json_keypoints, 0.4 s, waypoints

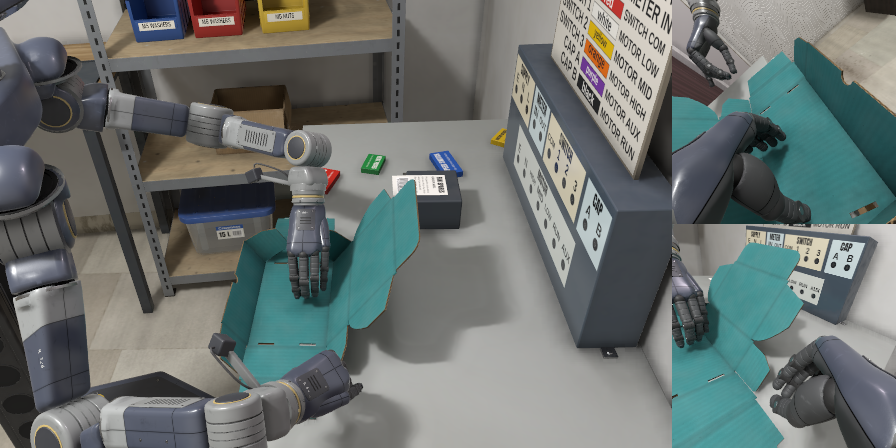R 440 -406 868, 11 54 -83, 94 20 26, 3, tips 15 35 124, 21 55 125, 4 51 125, -12 51 122, -28 90 109. L 474 -132 833, 0 1 -100, 31 95 0, 82, tips 15 2 125, 21 -95 126, 4 -95 125, -12 -96 122, -28 -96 106. Base. Camera 340 -991 1614, 18 77 -61, 96 -26 -4
{"right": {"points": [426.1, -470.4, 968.4, 429.1, -407.9, 865.3, 450.6, -403.4, 871.2], "thumb": [15.2, 35.2, 124.3], "index": [20.7, 55.1, 125.2], "middle": [4.1, 50.9, 125.4], "ring": [-12.2, 51.0, 121.6], "little": [-28.1, 90.4, 108.8]}, "left": {"points": [474.5, -132.4, 953.3, 489.6, -82.9, 833.5, 458.3, -180.5, 833.1], "thumb": [14.7, 2.0, 124.6], "index": [20.7, -95.4, 125.6], "middle": [4.0, -95.3, 125.4], "ring": [-12.2, -95.8, 121.8], "little": [-28.2, -96.4, 106.5]}, "base": [0.0, 0.0, 0.000]}

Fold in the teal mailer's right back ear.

{"right": {"points": [485.4, -462.9, 939.0, 489.8, -400.7, 836.0, 508.7, -396.7, 841.2], "thumb": [15.3, 41.6, 124.4], "index": [20.7, 50.7, 125.2], "middle": [4.1, 51.3, 125.3], "ring": [-12.3, 51.5, 121.9], "little": [-27.8, 90.6, 108.9]}, "left": {"points": [475.1, -131.1, 938.0, 490.6, -82.9, 817.8, 459.2, -179.9, 818.1], "thumb": [14.8, 1.8, 124.7], "index": [20.7, -95.6, 125.6], "middle": [3.9, -95.0, 125.7], "ring": [-12.4, -95.5, 122.0], "little": [-28.1, -96.5, 106.6]}, "base": [0.0, 0.1, 0.000]}
